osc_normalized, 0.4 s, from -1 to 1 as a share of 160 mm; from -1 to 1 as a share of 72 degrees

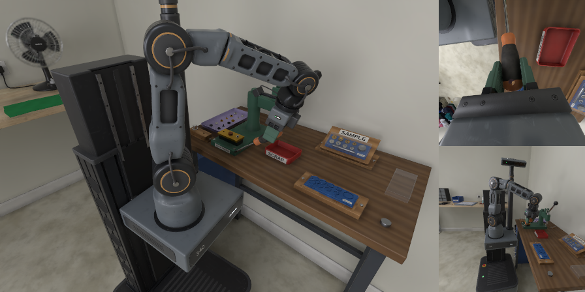R 229 266 990, -30 -1 -95, -5 100 0, 31. Base. Camera 467 -342 1345, -50 69 -53, 81 58 -1

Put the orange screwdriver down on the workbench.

[0.023, -0.005, -0.100, 0.003, 0.014, -0.014, 0.98, 0.000, 0.000, 0.000]
